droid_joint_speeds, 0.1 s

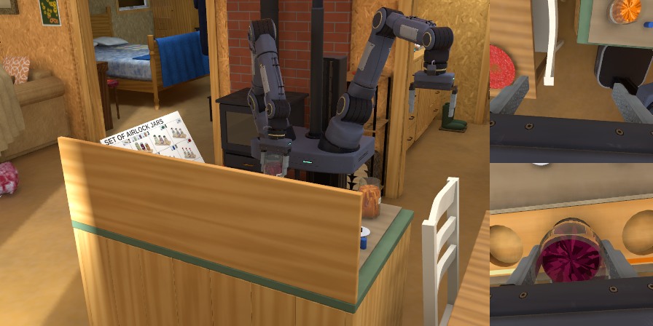R joints -51 43 -15 115 -23 30 58, 374 16 100, 17 0 -99, 0 -100 0, 75. L joints 40 -3 -4 83 -15 86 -45, 269 527 355, 0 0 -100, 0 -100 0, 110. Torso joints 589. Base. Camera 1903 857 783, -79 -50 -35, -52 85 -3

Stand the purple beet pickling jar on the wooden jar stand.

[0.00, 0.06, -0.02, 0.02, -0.01, -0.08, 0.02, 0.40, 0.00, 0.00, 0.00, 0.00, 0.00, 0.00, 0.00, 0.00, 0.000, 0.000, 0.000, 0.00]
